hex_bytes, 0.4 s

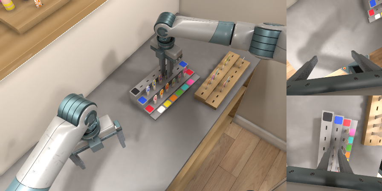R 32 851 704, 0 100 0, 71 0 -70, 28. L -190 739 293, 0 100 0, 88 0 48, 128. Base. Camera 952, -7 82 57, 100 8 0

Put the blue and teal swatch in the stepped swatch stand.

83684C66B800800800C85800800800800800800000800800800
